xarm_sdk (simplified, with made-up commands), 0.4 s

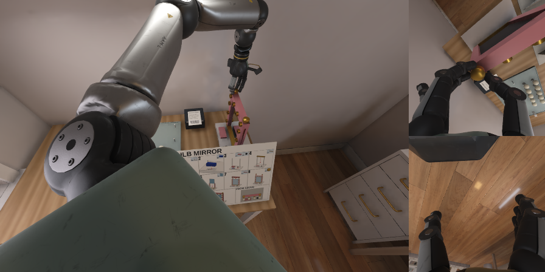R 92 -351 411, 0 -12 -99, 100 4 -1, 126, tips 0 -79 143, 23 77 145, 0 78 144, -23 78 145. L 638 440 1058, 0 1 -100, -97 -26 0, 24, tips 0 23 145, 23 -10 147, 0 -19 147, -23 -99 132. Base. Head 49 53. Camera 103 57 1526, 40 45 -80, 75 -66 0
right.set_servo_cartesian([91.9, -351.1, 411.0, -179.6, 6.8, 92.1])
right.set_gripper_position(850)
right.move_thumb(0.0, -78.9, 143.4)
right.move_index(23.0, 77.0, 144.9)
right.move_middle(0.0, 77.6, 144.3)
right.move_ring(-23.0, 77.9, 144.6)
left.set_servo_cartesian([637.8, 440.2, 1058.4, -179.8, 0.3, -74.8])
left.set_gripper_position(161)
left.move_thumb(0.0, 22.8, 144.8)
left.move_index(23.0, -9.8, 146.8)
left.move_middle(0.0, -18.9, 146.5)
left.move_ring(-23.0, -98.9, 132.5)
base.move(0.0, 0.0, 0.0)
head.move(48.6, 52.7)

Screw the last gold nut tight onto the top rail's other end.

right.set_servo_cartesian([92.1, -351.4, 410.9, -179.6, 6.8, 92.1])
right.move_thumb(0.0, -79.5, 142.6)
right.move_index(23.0, 76.9, 145.2)
right.move_middle(0.0, 77.7, 144.3)
left.set_servo_cartesian([643.5, 438.1, 1059.0, -180.0, 0.2, -128.9])
left.set_gripper_position(47)
left.move_thumb(0.0, 11.5, 141.7)
left.move_index(23.0, -4.2, 143.7)
left.move_middle(0.0, -11.4, 144.5)
left.move_ring(-23.0, -91.0, 138.2)
